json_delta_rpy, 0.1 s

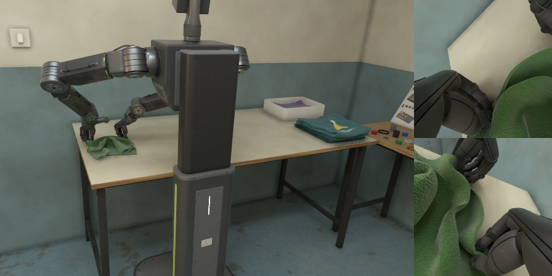R 489 174 13, -3 -3 -100, 71 71 -4, 1, tips 13 26 104, 17 40 105, 3 40 105, -11 38 103, -23 40 92. L 493 318 12, -3 0 -100, -100 0 3, 0, tips 14 -36 102, 18 -49 105, 3 -49 104, -10 -44 102, -23 -46 92. Base. Camera -1141 533 658, 83 -43 -36, -44 -90 6

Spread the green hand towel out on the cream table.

{"right": {"grip": 0.00}}
